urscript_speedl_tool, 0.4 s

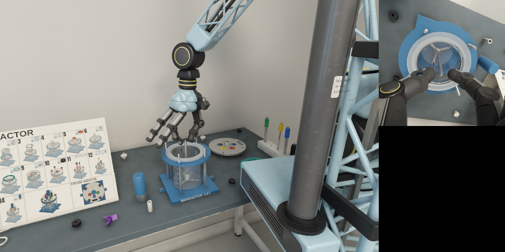R -26 337 744, -8 100 -5, -80 -9 -59, 20, tips 0 -23 176, 30 125 157, 0 20 178, -30 124 157. Base. Camera 535, -1 37 93, 100 4 0

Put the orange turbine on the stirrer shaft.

speedl(in_tool([-0.001, 0.004, -0.035, 0.00, 0.00, 0.00]), a=5)
rq_move(221)
set_thumb([0.000, 0.000, 0.000])
set_index([0.000, 0.000, 0.000])
set_middle([0.000, 0.000, 0.000])
set_ring([0.000, 0.000, 0.000])
set_base([0.000, 0.000, 0.000])
